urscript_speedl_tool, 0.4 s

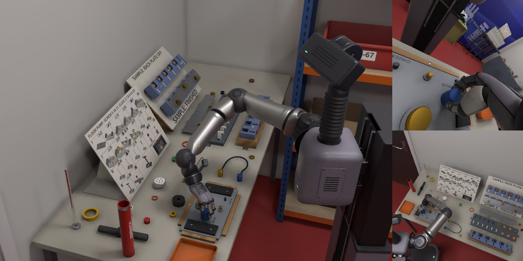R 35 1083 1200, 0 100 1, 60 1 -80, 23, tips 11 21 104, 21 56 105, 5 57 105, -8 36 47. Base. Camera 1126, 0 53 85, 100 0 0

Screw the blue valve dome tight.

speedl(in_tool([0.001, -0.001, 0.000, -0.03, 0.00, 1.00]), a=5)
rq_move(229)
set_thumb([0.008, 0.001, -0.001])
set_index([0.000, 0.000, 0.000])
set_middle([-0.001, -0.003, -0.002])
set_ring([0.000, 0.000, 0.000])
set_base([0.000, 0.000, 0.000])
